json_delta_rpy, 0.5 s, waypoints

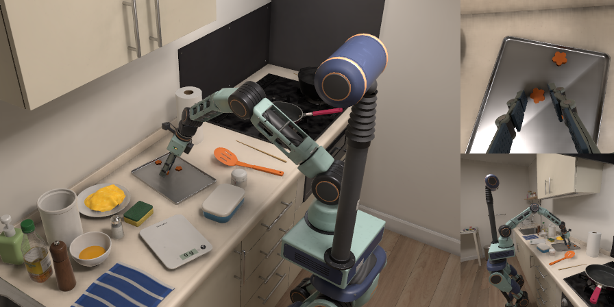R 735 8 29, 40 16 -90, 35 -94 0, 42. Base. Camera -483 1178 1194, 51 -66 -55, -79 -61 0

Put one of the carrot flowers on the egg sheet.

{"arm": {"position": {"x": 0.0, "y": 0.3, "z": -0.9}, "grip": 0.18}, "base": {"forward": 0.0, "left": 0.2, "turn_left": 0.0}}
